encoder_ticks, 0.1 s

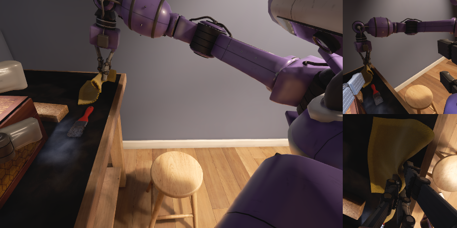R joints 121 48 -60 55 -94 95 78, 788 -101 971, 12 12 -99, -68 -71 -17, 4. L joints 24 72 46 117 -33 69 -44, 449 235 1155, 21 -97 -11, -98 -21 1, 128. Torso joints 310. Camera 202 251 1251, 47 -67 -58, -78 -62 9
3423,2591,1361,2678,980,3124,2940,4,2319,2865,2569,3380,1671,2829,1553,128,310

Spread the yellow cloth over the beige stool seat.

3424,2591,1361,2677,980,3124,2940,7,2318,2865,2569,3381,1671,2830,1553,128,310
